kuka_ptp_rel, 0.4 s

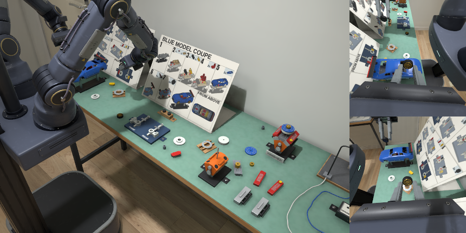R joints 11 31 3 109 37 50 55, 435 -100 169, 1 76 -65, 100 -2 0, 27. L joints 18 22 -2 118 29 59 44, 347 163 169, -10 -74 -67, -99 14 0, 27. Torso joints 536. Base. Camera -295 -1049 807, 59 52 -62, 67 -75 1

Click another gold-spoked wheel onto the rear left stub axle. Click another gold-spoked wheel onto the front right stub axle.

R: PTP_REL {A1 0.13, A2 -0.03, A3 -0.01, A4 0.01, A5 0.01, A6 0.10, A7 -0.13}
R: GRIP(16.2)
L: PTP_REL {A1 -0.12, A2 -0.06, A3 0.04, A4 0.10, A5 0.02, A6 -0.12, A7 0.12}
L: GRIP(16.0)
SET_base({forward 0.4, left 66.7, turn_left 0.04})
